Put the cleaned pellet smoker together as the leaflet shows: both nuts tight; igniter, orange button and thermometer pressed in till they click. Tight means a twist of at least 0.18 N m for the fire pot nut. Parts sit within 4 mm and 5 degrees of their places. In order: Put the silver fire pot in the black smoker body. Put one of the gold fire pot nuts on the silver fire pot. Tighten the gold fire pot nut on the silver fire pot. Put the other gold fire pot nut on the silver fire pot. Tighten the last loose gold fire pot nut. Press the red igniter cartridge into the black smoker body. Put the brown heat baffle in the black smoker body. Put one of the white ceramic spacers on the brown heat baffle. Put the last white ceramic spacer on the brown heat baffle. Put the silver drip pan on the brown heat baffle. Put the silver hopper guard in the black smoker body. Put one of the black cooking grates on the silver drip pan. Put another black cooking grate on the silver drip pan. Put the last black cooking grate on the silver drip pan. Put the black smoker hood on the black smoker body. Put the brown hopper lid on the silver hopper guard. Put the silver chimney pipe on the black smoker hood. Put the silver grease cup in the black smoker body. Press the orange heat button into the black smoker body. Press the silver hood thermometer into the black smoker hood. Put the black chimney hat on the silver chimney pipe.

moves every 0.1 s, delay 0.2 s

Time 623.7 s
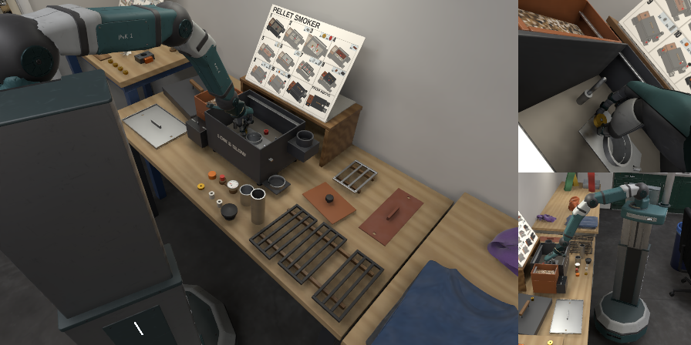C545 R488707518500600500555500584005t505532625i523560625m507544572e450580453

Rt509499500i496503500
Rt509496500i497505500
Rt508495500i499507500
Rt503497500i502504500
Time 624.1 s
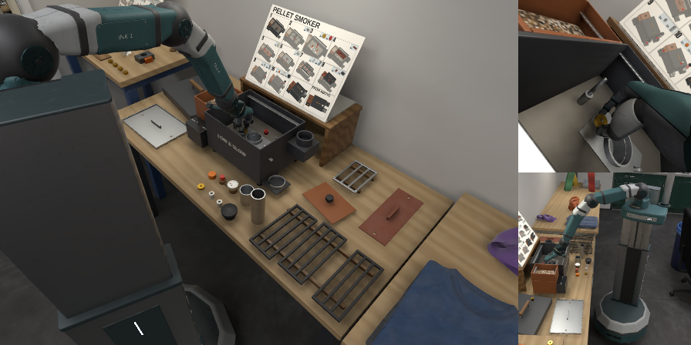C545 R488707518500600500555500584010t508529624i516564625m507544572e450580453

Rt494500500i507501500
Rt488504500i512497500
Rt485507500i513493500
Rt491508500i509492500
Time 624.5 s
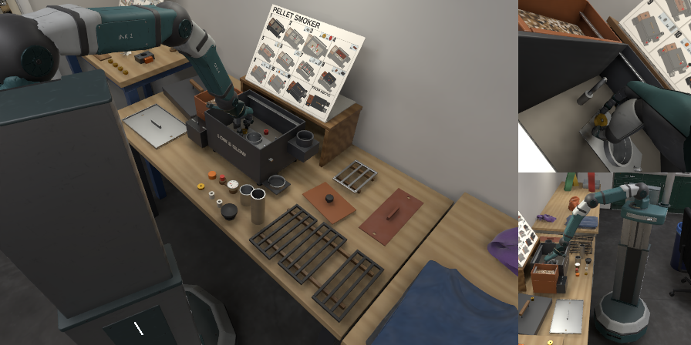C545 R488707518500600500555500583015t511526624i520568625m507544572e450580453

Rt500511500i500490499
Rt510515499i494486496
Rt514518498i492484495
Rt515511499i494489496
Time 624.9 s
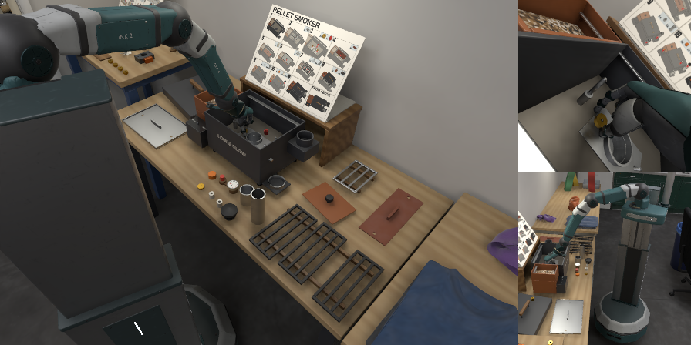C545 R488707518500600500555500583005t499532625i530560625m507544572e450580453

hold
Rt515511497i494490495
Rt515513497i494489495
Rt515514496i494489495
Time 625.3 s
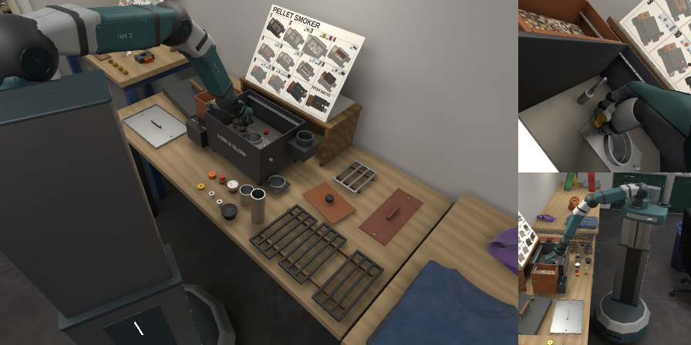C545 R488707517500600500555500584002t502534625i527558625m507544572e450580453

Rt515515495i494488494
hold
Rt514517495i496487495
Rt514517495
